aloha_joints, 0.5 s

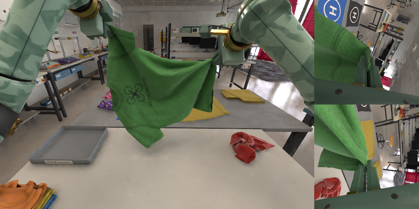R joints 101 29 -49 88 80 -112 -14, 674 -204 476, 85 0 -53, 53 0 85, 4. L joints 105 16 -37 79 71 -113 -18, 676 155 564, 91 -8 -41, 42 6 91, 3. Torso joints 290. Base. Head 0 27. Camera 179 2 555, 89 0 -46, 0 -100 0
[1.828, 0.275, -0.653, 1.376, 1.232, -1.974, -0.309, 0.03, 1.764, 0.511, -0.857, 1.530, 1.398, -1.950, -0.244, 0.04, 0.290, 0.000, 0.000, 0.000, -0.001, 0.472]

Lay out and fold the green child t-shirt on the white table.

[1.828, 0.274, -0.654, 1.378, 1.231, -1.975, -0.308, 0.03, 1.764, 0.512, -0.856, 1.532, 1.399, -1.950, -0.243, 0.05, 0.290, 0.001, 0.001, 0.000, -0.002, 0.470]
